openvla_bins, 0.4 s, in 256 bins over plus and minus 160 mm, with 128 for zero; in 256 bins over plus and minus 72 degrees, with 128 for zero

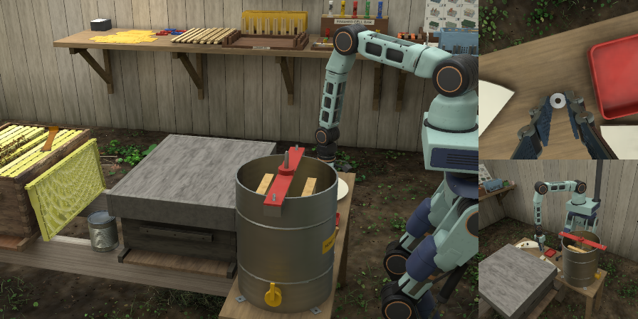R 317 169 2040, 2 92 39, -26 38 -89, 22. Base. Camera 1000, -2 -92 -40

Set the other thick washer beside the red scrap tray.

128 126 127 128 128 128 60 128 128 128
